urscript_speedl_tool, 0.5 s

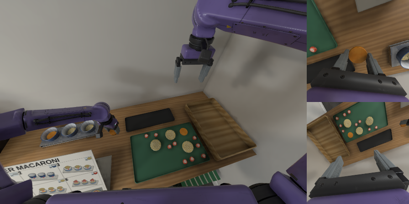R 144 253 345, 0 100 0, -100 0 -4, 94. L -252 608 286, 0 100 0, -96 0 27, 53. Base. Head -2 49. Camera 1531, 0 76 65, 100 0 0

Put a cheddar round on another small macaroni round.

speedl(in_tool([0.000, 0.000, 0.000, 0.00, 0.00, 0.00]), a=5) # right
rq_move(0) # right
speedl(in_tool([0.039, 0.243, 0.002, 0.00, 0.00, 0.00]), a=5) # left
rq_move(122) # left
set_base([0.000, 0.000, 0.000])
set_head([0.00, 0.00])
